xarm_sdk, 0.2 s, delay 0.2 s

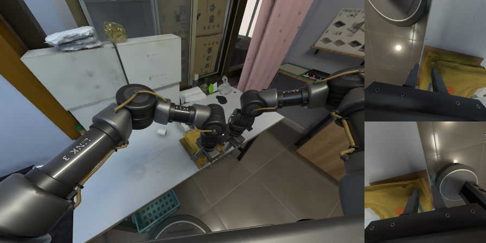R 472 -268 93, 1 11 -99, -91 -40 -5, 30. L 420 -154 93, 9 -7 -99, 91 42 5, 30. Base. Camera 131 -8 653, 70 -7 -71, -9 -100 0
right.set_servo_cartesian([472.0, -267.7, 92.8, -177.0, 5.8, -65.8])
right.set_gripper_position(230)
left.set_servo_cartesian([419.6, -153.6, 92.6, 177.2, 5.9, 114.5])
left.set_gripper_position(236)
base.move(0.0, 0.0, 0.0)

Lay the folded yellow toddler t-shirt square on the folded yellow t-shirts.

right.set_servo_cartesian([477.1, -267.3, 115.6, -178.3, 6.3, -65.7])
left.set_servo_cartesian([423.0, -149.7, 115.5, 178.6, 6.5, 114.6])
